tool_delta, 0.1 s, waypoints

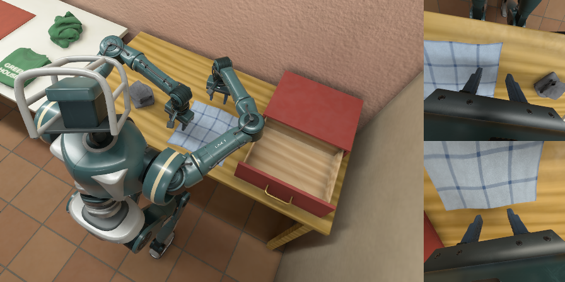R 83 922 760, 0 100 0, -95 0 31, 54. L -90 901 603, -12 99 9, -83 -15 54, 52. Base. Camera 1801, 5 86 50, 100 -6 0

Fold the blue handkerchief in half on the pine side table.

R499504505500501500500 L512445495511504489500 B500500500
